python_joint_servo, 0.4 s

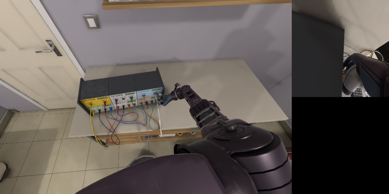R joints 27 31 -20 31 106 -79 85, 476 -232 937, 50 86 8, -28 25 -93, 8, tips 14 25 90, 14 56 92, 6 37 61, -9 35 52, -18 33 49. Torso joints 894. Base. Head -21 58. Camera 114 -28 1601, 50 -19 -85, -36 -93 0
arm.servo_j([0.463, 0.538, -0.357, 0.537, 1.848, -1.371, 1.481])
arm.gripper.move(0.008)
arm.move_thumb(0.014, 0.025, 0.090)
arm.move_index(0.014, 0.056, 0.092)
arm.move_middle(0.006, 0.037, 0.061)
arm.move_ring(-0.009, 0.035, 0.052)
arm.move_little(-0.018, 0.033, 0.049)
torso.move(0.894)
base.move(0.000, 0.000, 0.000)
head.move(-0.373, 1.007)

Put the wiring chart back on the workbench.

arm.servo_j([0.430, 0.605, -0.472, 0.587, 1.989, -1.348, 1.468])
arm.gripper.move(0.009)
arm.move_thumb(0.015, 0.025, 0.091)
arm.move_index(0.015, 0.054, 0.092)
arm.move_middle(0.006, 0.037, 0.063)
arm.move_ring(-0.009, 0.035, 0.055)
arm.move_little(-0.017, 0.033, 0.050)
